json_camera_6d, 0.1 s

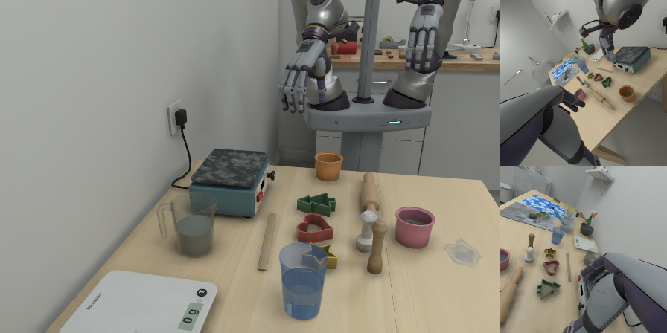R 148 -159 1003, 11 94 33, -65 32 -69, 96, tips 17 -5 137, 28 107 138, 6 108 138, -17 108 134. L 454 -290 1121, 3 91 41, 41 -39 83, 106, tips 17 12 136, 28 -115 137, 6 -116 138, -18 -116 134. Camera 514, -2 -91 -42
{"right": {"position": [0.148, -0.159, 1.003], "rotation": [0.750, 0.141, -0.646, -0.652, 0.321, -0.687], "gripper": 0.096, "thumb": [0.017, -0.005, 0.137], "index": [0.028, 0.107, 0.138], "middle": [0.006, 0.108, 0.138], "ring": [-0.017, 0.108, 0.134]}, "left": {"position": [0.454, -0.290, 1.121], "rotation": [-0.911, -0.150, 0.384, 0.411, -0.387, 0.825], "gripper": 0.106, "thumb": [0.017, 0.012, 0.136], "index": [0.028, -0.115, 0.137], "middle": [0.006, -0.116, 0.138], "ring": [-0.018, -0.116, 0.134]}}

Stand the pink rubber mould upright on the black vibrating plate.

{"right": {"position": [0.176, -0.125, 0.978], "rotation": [0.716, 0.091, -0.692, -0.686, 0.278, -0.673], "gripper": 0.095, "thumb": [0.017, -0.005, 0.137], "index": [0.028, 0.107, 0.137], "middle": [0.005, 0.107, 0.138], "ring": [-0.017, 0.108, 0.134]}, "left": {"position": [0.454, -0.290, 1.121], "rotation": [-0.911, -0.151, 0.383, 0.411, -0.388, 0.825], "gripper": 0.106, "thumb": [0.017, 0.012, 0.136], "index": [0.028, -0.115, 0.137], "middle": [0.005, -0.116, 0.138], "ring": [-0.018, -0.116, 0.134]}}
